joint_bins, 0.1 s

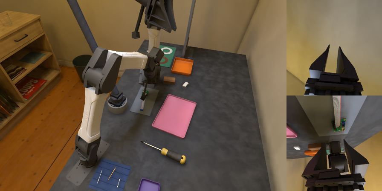R joints 82 26 91 31 73 -25, 95 174 54, -22 54 -82, -93 -37 0, 55. L joints 86 -2 49 80 158 44, 225 47 455, 95 -23 -22, 20 97 -16, 27. Camera 411 -483 705, -34 62 -71, 88 48 0

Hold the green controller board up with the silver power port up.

128 128 127 129 127 126 186 128 128 128 127 130 127 93
